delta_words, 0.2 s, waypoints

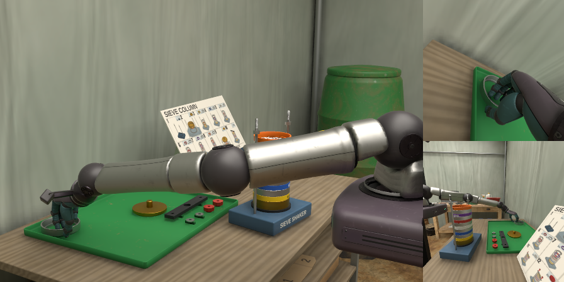R -385 524 1247, -17 96 20, -62 -27 74, 20, tips 15 29 124, 21 64 125, 4 64 125, -13 65 122, -27 67 109. Base. Camera 551, 0 23 97, 100 0 0

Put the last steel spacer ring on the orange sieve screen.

R right 0 close 13t500506501i500490500m500493501r500490500l500493500 B500500500
